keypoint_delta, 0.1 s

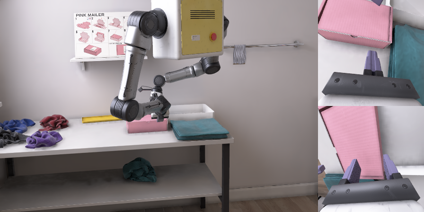R -56 478 2180, -29 94 -20, -14 17 98, 58. L -18 493 1986, -12 62 78, 99 0 15, 0. Base. Camera 591, -1 21 98, 100 3 0

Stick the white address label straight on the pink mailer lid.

R501493501499500500499500500 L500500500 B500500500
